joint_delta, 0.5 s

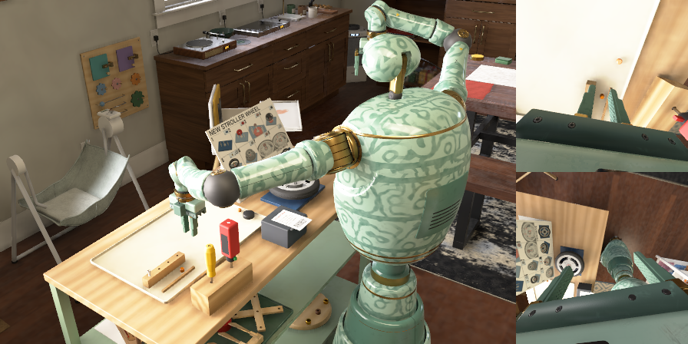R joints 141 54 -108 100 -110 133 -135, 408 -300 449, 0 0 -100, -74 -67 0, 110. L joints 66 85 -77 97 111 -89 -34, 380 516 115, 0 1 -100, -96 -29 0, 25. Torso joints 386. Base. Camera -869 1116 1050, 72 -50 -47, -58 -81 -3

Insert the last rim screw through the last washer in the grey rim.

R500499500500500500500500 L468514517270565529235500 B500500500
